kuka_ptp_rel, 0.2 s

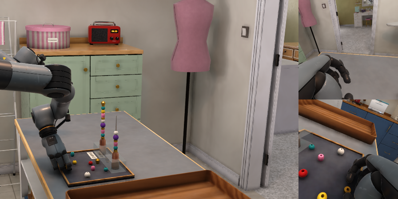R joints 83 19 -102 83 -108 96 6, 453 -34 7, 28 -2 -96, -9 -100 -1, 10, tips 17 28 107, 26 65 109, 6 44 74, -13 40 66. L joints 48 111 -72 138 32 -34 122, 530 294 213, 26 -42 -87, -86 -51 -1, 10, tips 17 -28 107, 26 -64 109, 6 -44 75, -13 -40 66. Torso joints 709. Base. Camera 78 -1494 640, 42 88 -23, 90 -43 4

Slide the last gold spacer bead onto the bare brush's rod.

R: GRIP(4.8)
R: SET_thumb({thumb_x 0.3, thumb_y 4.2, thumb_z -0.1})
R: SET_index({index_x 0.1, index_y -5.4, index_z 0.1})
L: GRIP(9.8)
